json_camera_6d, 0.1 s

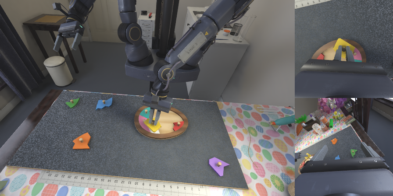R -374 -230 638, -17 96 -23, -92 -7 39, 110. L 26 100 603, -16 89 44, -93 -29 25, 13. Base. Camera 593, 3 -71 -71
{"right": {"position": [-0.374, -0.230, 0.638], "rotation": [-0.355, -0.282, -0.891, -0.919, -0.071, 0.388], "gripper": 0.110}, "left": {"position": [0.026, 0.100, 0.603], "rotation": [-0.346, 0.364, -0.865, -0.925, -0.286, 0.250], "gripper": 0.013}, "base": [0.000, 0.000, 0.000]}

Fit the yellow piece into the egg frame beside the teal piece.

{"right": {"position": [-0.374, -0.230, 0.638], "rotation": [-0.355, -0.282, -0.891, -0.919, -0.071, 0.388], "gripper": 0.110}, "left": {"position": [0.030, 0.082, 0.623], "rotation": [-0.094, 0.414, -0.905, -0.994, -0.096, 0.059], "gripper": 0.000}, "base": [0.000, 0.000, 0.000]}
